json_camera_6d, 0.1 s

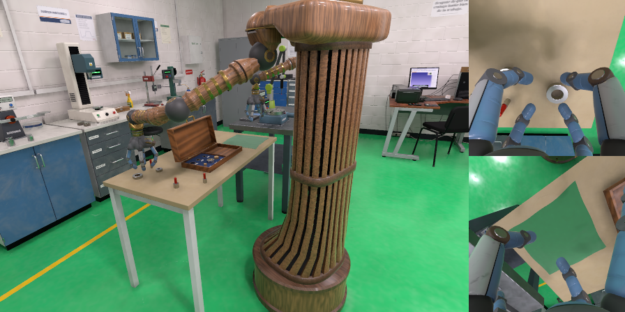R 164 -295 2014, 4 93 36, -96 -6 28, 60, tips 0 -40 179, 146 0 157, 0 40 179, -146 0 158. L -525 52 1518, 5 93 36, 28 33 -90, 74, tips 0 47 179, 47 0 178, 0 -47 178, -46 0 179. Base. Camera 641, -4 -94 -35
{"right": {"position": [0.164, -0.295, 2.014], "rotation": [-0.280, 0.354, -0.892, -0.959, -0.062, 0.276], "gripper": 0.060, "thumb": [0.000, -0.040, 0.179], "index": [0.146, 0.000, 0.157], "middle": [0.000, 0.040, 0.179], "ring": [-0.146, 0.000, 0.158]}, "left": {"position": [-0.525, 0.052, 1.518], "rotation": [0.958, -0.149, 0.246, 0.282, 0.328, -0.902], "gripper": 0.074, "thumb": [0.000, 0.047, 0.179], "index": [0.047, 0.000, 0.178], "middle": [0.000, -0.047, 0.178], "ring": [-0.046, 0.000, 0.179]}, "base": [0.000, 0.000, 0.000]}

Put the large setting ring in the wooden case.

{"right": {"position": [0.164, -0.295, 2.014], "rotation": [-0.280, 0.353, -0.893, -0.959, -0.063, 0.276], "gripper": 0.060, "thumb": [0.000, -0.040, 0.179], "index": [0.147, 0.000, 0.157], "middle": [0.000, 0.040, 0.179], "ring": [-0.145, 0.000, 0.158]}, "left": {"position": [-0.558, 0.054, 1.516], "rotation": [0.958, -0.137, 0.252, 0.284, 0.330, -0.900], "gripper": 0.074, "thumb": [0.000, 0.047, 0.179], "index": [0.047, 0.000, 0.178], "middle": [0.000, -0.047, 0.178], "ring": [-0.047, 0.001, 0.179]}, "base": [0.000, 0.000, 0.000]}
